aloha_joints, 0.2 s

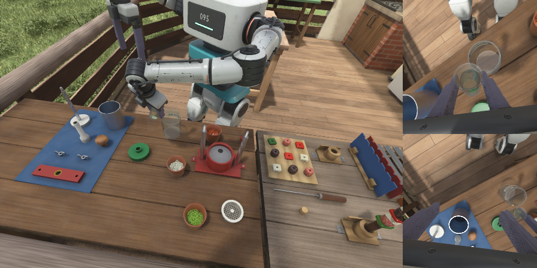R joints 117 33 -93 100 -66 97 -112, 422 -126 333, 0 0 -100, 0 100 0, 128. L joints 93 24 -100 75 120 -82 58, 462 54 162, -32 -28 -91, -21 95 -22, 47. Torso joints 380. Base. Camera 764 568 670, -51 -44 -74, -70 71 6
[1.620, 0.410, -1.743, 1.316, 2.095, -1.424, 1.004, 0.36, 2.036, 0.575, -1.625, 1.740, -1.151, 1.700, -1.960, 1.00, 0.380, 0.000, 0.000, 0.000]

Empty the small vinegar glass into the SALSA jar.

[1.651, 0.480, -1.765, 1.459, 2.038, -1.307, 1.039, 0.25, 2.035, 0.575, -1.625, 1.741, -1.152, 1.699, -1.959, 1.00, 0.381, 0.000, 0.000, 0.000]
